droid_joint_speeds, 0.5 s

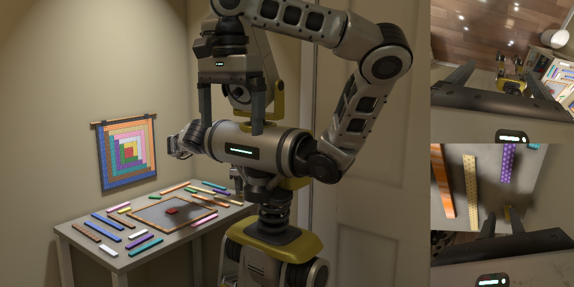R joints 130 117 60 84 -70 -78 -130, -368 -419 42, -8 -4 -100, -92 -38 9, 30. L joints 159 31 -124 86 -36 105 -137, 359 184 510, 0 0 -100, 0 -100 0, 110. Torso joints 471. Base. Camera 851 624 628, -70 -68 -22, -69 72 -3

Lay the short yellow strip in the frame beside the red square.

[-0.05, 0.12, 0.01, -0.14, 0.04, -0.02, 0.00, 0.73, 0.00, 0.00, 0.00, 0.00, 0.00, 0.00, 0.00, 0.00, 0.000, 0.000, 0.000, 0.000]
